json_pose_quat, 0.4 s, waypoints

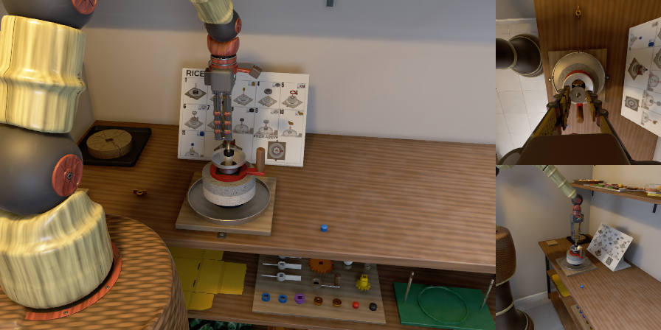R 594 -287 248, 0 0 -100, 98 -21 0, 34. Base. Camera -502 -225 840, 84 -9 -54, -11 -99 1
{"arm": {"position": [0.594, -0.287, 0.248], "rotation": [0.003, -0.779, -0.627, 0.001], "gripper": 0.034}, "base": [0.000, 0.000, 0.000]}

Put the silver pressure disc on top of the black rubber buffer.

{"arm": {"position": [0.592, -0.296, 0.244], "rotation": [0.004, -0.780, -0.626, 0.002], "gripper": 0.000}, "base": [0.001, 0.000, 0.000]}
